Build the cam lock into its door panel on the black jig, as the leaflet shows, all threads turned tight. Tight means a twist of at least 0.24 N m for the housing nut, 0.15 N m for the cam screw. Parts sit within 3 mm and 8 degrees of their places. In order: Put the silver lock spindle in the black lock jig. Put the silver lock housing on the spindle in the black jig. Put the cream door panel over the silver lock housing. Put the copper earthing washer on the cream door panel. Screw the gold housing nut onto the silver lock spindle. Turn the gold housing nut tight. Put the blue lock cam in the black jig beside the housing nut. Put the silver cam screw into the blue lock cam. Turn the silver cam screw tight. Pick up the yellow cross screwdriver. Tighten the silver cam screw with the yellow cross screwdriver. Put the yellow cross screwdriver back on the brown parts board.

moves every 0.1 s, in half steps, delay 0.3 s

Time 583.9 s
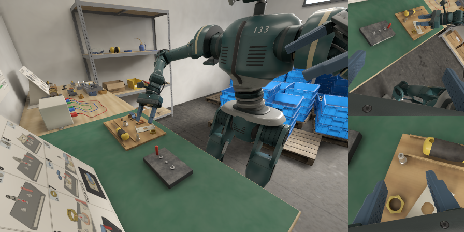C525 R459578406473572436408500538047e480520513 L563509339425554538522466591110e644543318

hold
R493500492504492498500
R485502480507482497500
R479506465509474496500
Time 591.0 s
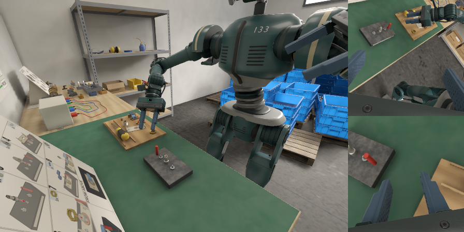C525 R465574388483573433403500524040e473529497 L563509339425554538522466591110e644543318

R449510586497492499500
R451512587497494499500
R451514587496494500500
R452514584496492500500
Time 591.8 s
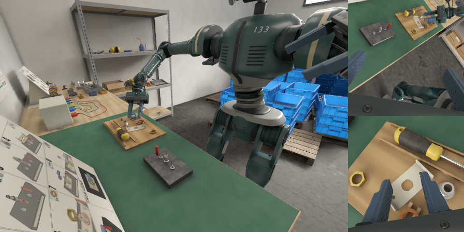C525 R442577426488569429401500516040e485506520 L563509339425554538522466591110e644543318

R475506540
R488504522498498501500
hold
R499500503
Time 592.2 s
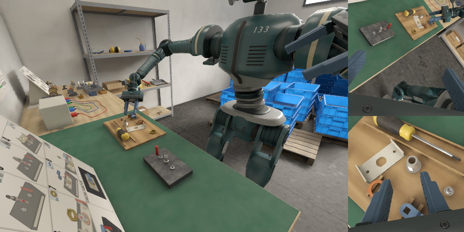C525 R433579441491567427401500512040e486503522 L563509339425554538522466591110e644543318

R500500500
hold
R500500496502504499500
R501500491502512499500
R500502489504522500500
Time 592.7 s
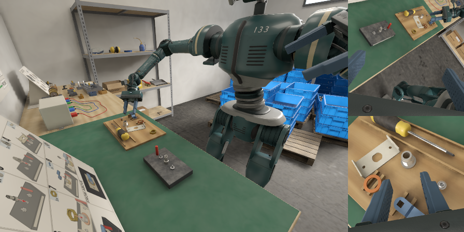C525 R432580442491567426401500512040e486503522 L563509339425554538522466591110e644543318

R501504487508530499500
R500504485508534499500
R498502486506532500500
R499500487506528498500
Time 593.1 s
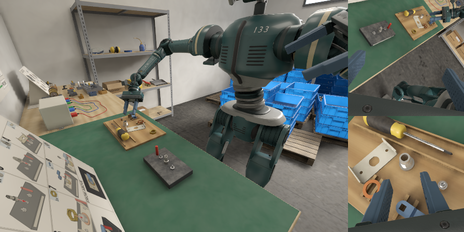C525 R432580440481569431403500526040e487502522 L563509339425554538522466591110e644543318

R498500490504526498500
R498502490504526498500
R498502490504524498500
R495504483506528498500
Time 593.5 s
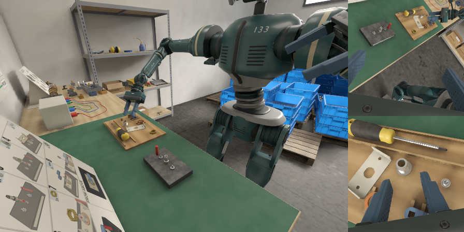C525 R432580437470572437410500543040e487501522 L563509339425554538522466591110e644543318

R490510476506534498500
R482516473504528500500
R478522472501514502500
R480524478
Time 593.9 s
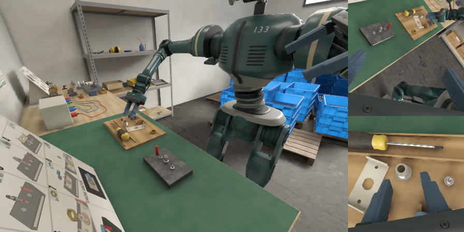C525 R432582433459575447421500561040e485506520 L563509339425554538522466591110e644543318

R484522483500502500500
R491512489
R496504495
hold
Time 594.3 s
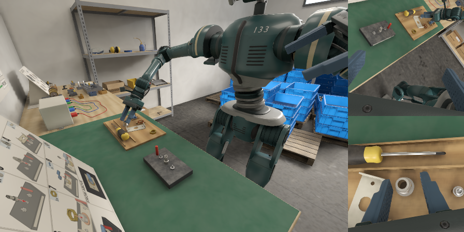C525 R428586429456575450425500566040e482514516 L563509339425554538522466591110e644543318

hold
R501482502
R501466502500498500500
R501468508500484500500
